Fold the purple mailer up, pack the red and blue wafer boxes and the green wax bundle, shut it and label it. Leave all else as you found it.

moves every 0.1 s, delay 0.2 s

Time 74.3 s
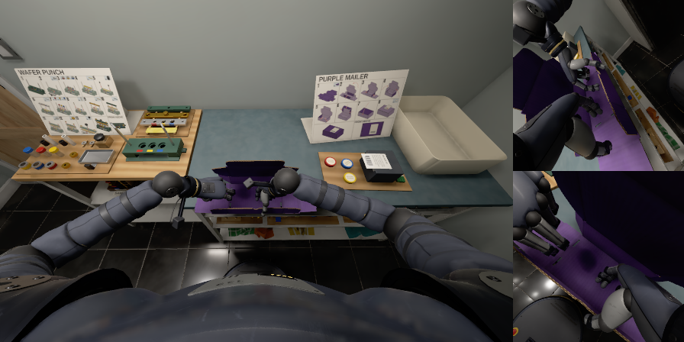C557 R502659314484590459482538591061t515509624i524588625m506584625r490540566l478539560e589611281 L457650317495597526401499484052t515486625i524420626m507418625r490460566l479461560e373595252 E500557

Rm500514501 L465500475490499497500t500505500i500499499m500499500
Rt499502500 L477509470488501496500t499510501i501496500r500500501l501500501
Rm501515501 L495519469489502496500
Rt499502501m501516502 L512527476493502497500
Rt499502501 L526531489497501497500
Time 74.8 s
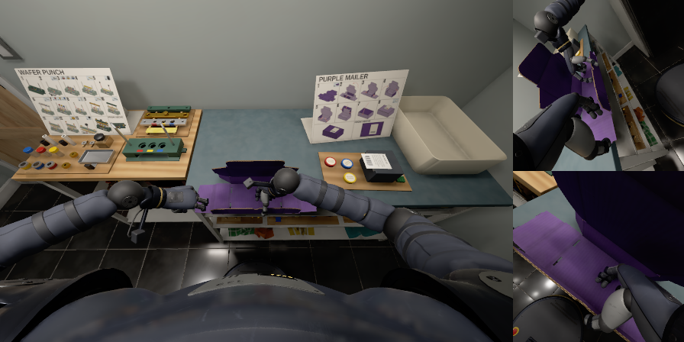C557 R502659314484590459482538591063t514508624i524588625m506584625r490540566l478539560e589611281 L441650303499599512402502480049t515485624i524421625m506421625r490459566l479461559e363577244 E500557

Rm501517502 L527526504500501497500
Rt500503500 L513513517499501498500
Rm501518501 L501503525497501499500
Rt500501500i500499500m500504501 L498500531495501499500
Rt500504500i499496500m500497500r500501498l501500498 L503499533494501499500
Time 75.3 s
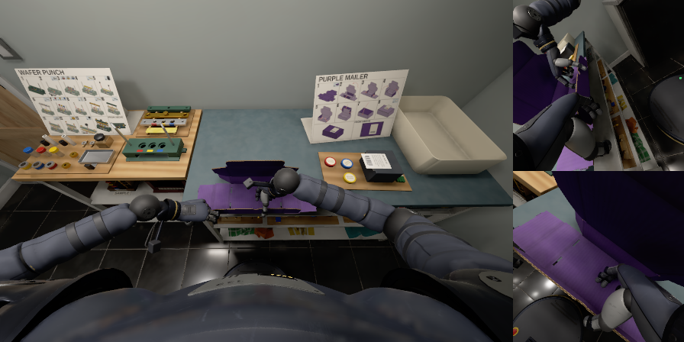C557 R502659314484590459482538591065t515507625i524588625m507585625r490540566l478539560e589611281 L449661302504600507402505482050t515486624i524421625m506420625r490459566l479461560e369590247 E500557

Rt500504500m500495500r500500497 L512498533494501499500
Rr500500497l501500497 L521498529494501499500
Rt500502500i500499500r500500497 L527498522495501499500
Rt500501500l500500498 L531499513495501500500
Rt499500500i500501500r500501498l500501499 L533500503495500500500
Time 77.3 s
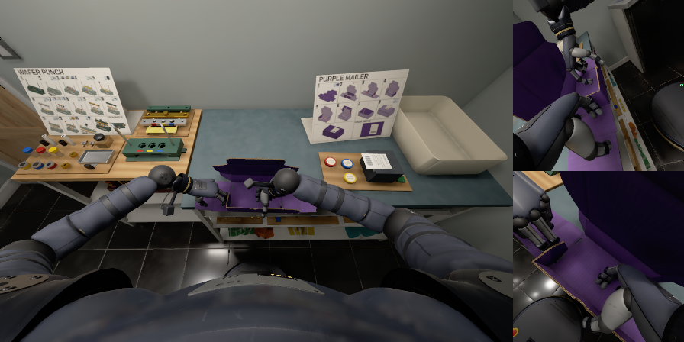C557 R502659314484590459482538591063t516504624i523584625m507580624r490541565l478539559e589611280 L455660317506600496401505484050t515486624i524421625m506420625r490459566l479461560e378600258 E500557

L491500506498493500500
L481499512495486500500
L476499516494482500500
L477499517494482500500
L480499524495486500500
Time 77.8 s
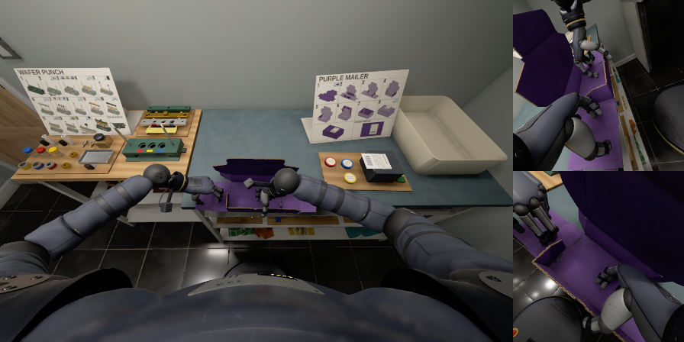C557 R502659314484590459482538591063t516504624i523584625m507580624r490541565l478539559e589611280 L449660321507599492406504467050t515486624i524421625m506420625r490459566l479461560e376598257 E500557

L483500534497490500500
L488501544
L492501550
L502501548500500500500
L513502541
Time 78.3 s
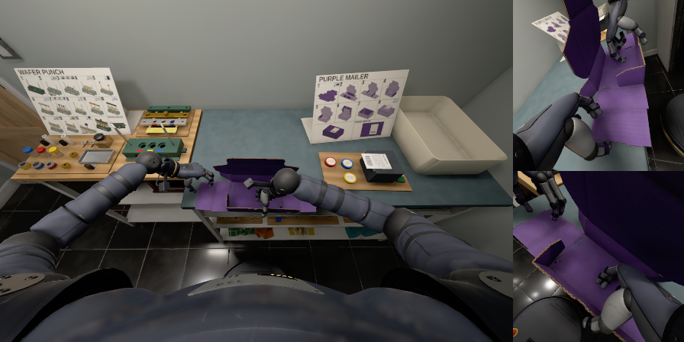C557 R502659314484590459482538591063t515504624i523584625m507580624r490541565l478539559e589611281 L441660340509599488412502452050t515486624i524421625m506420625r490459566l479461560e382600266 E500557

L523503520
L528502498
L516502481
L504503471i502496500
L500503466501499501500i503493501
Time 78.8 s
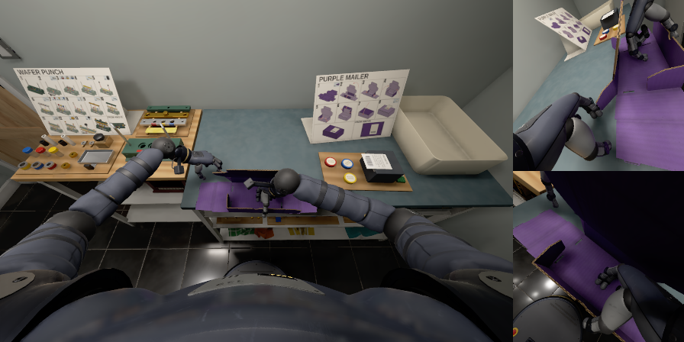C557 R502660314484590459482539591062t514503624i523582625m506578624r490541565l478539559e589611280 L449660348509599488413502451048t515486624i521426625m506420625r490459566l479461560e389603274 E500557

L503501467504498502500i503492501
L505501471508497504500i502492501
L507501475511498506500i502494500
L506500481514501507500
L505500485515505508500
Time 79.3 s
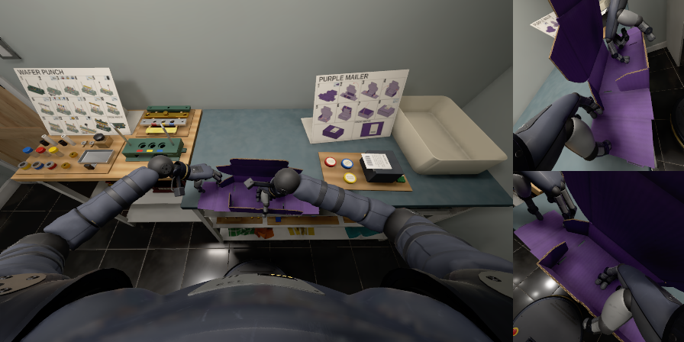C557 R502660314484590459482539591063t514503624i523583625m507579624r490541565l478539559e589611281 L450661333503600499415502448052t515486624i524417626m506420625r490459566l479461560e380601260 E500557

L506500487515507508500i501501500
L510501487515507507500i501502500
L514501489514509505500i500502500
L518500492514511504500
L521500495513512504500i499502500
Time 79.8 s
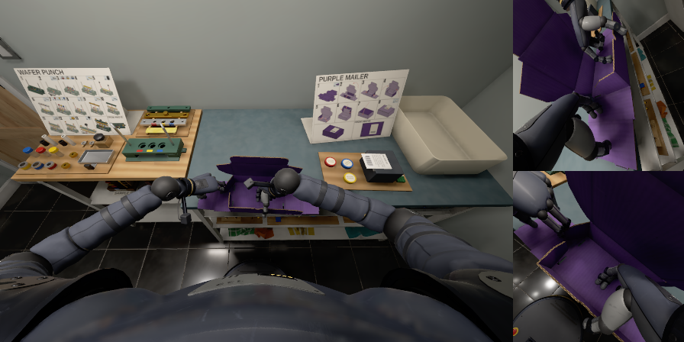C557 R502660314484590459482539591063t515503624i523583625m507579624r490541565l478539559e589611281 L453661327493597525410504457051t515486624i525419625m506420625r490459566l479461560e378602253 E500557

L522501498513512504500
L523501503512512503500i499501500
L524501508511513501500
L523501514510512500500m500500501
L520500517507509500500
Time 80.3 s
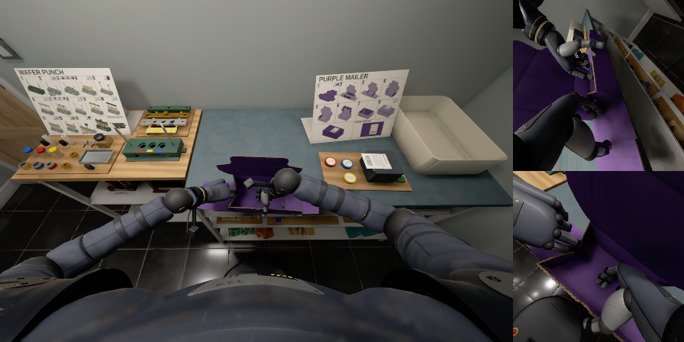C557 R502660314484590459482538591063t515503624i523583625m507579624r490541565l478539559e589611281 L466661328496586550402506482050t515486624i524421625m506421625r490459566l479461560e383607253 E500557

L506500506502503500500
L491500492497496500500m500499500
L481501486493491500500
L477501488491489500500
L477500494490489499500
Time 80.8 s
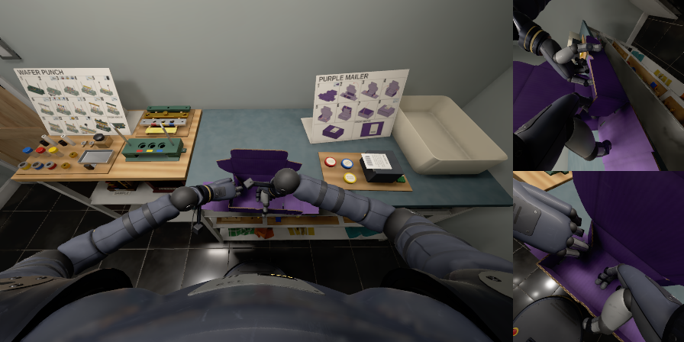C557 R502660314484590459482538591063t515503624i523583625m507579624r490541565l478539559e589611280 L468661329498585553401506486050t515486624i524421625m506421626r490459566l479461560e384607255 E500557

L479500499489489498500
L481500502488489497500
L482500504488490497500
L488500504492493498500
hold
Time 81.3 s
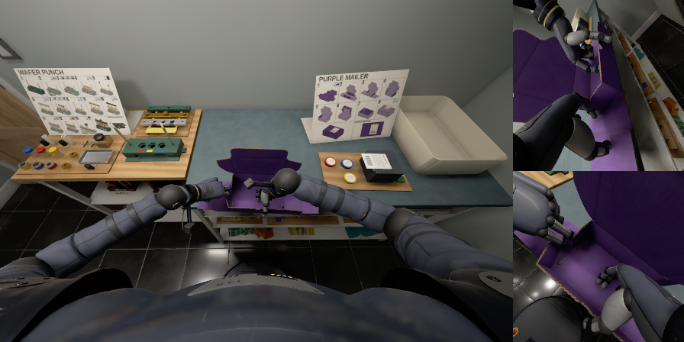C557 R502660314484590459482538591064t515503624i523584625m507580624r490541565l478539559e589611280 L457661326492594534406505465050t515486624i524421625m506421626r490459566l479461560e380604251 E500557

hold
L500500500
hold
L500499504
L500497507
L495493507
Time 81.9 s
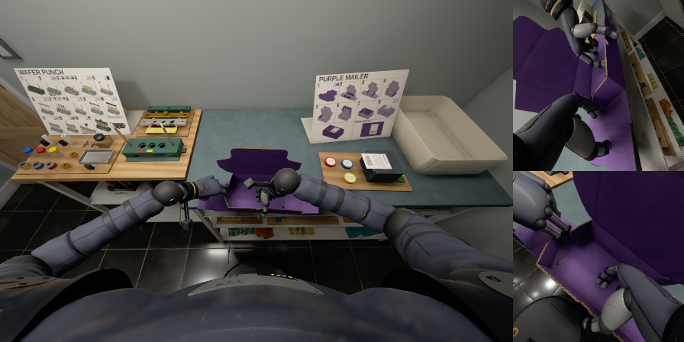C557 R502660314484590459482538591064t515503624i523584625m507580624r490541565l478539559e589611280 L455661326492595529408504461050t515486624i524421625m506421626r490459566l479461560e379602252 E500557

L489488505
L483483503
L482481500
L487487499
hold
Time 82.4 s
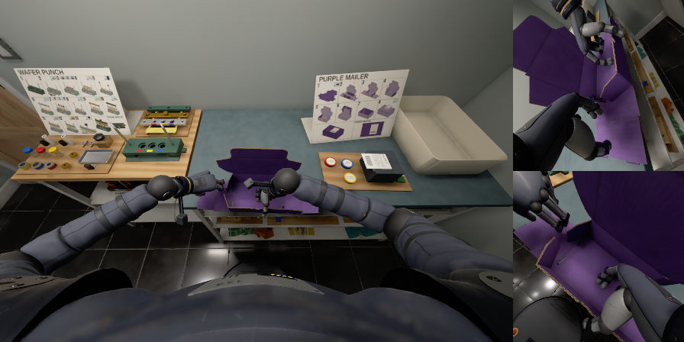C557 R502660314484590459482538591064t515503624i523584625m507580624r490541565l478539559e589611280 L450655329492595529408504461050t515486624i524421625m506420626r490459566l479461560e374596252 E500557

hold
hold
hold
hold
L501497496494505498500
L502495490488510497500
